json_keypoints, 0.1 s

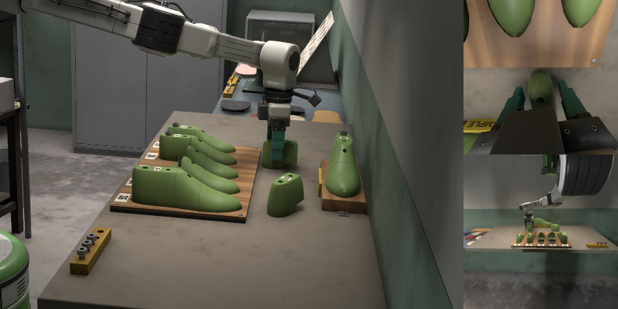R 517 631 41, 0 0 -100, -88 48 0, 62. Base. Camera 1854 -397 566, -79 53 -31, 55 84 5
{"arm": {"points": [516.7, 630.9, 161.1, 552.8, 611.1, 41.1, 480.5, 650.4, 41.2]}, "base": [0.0, 0.0, 0.000]}

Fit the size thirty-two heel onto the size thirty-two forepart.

{"arm": {"points": [516.9, 630.0, 156.5, 541.0, 616.9, 36.5, 492.7, 643.3, 36.5]}, "base": [0.0, 0.1, 0.000]}
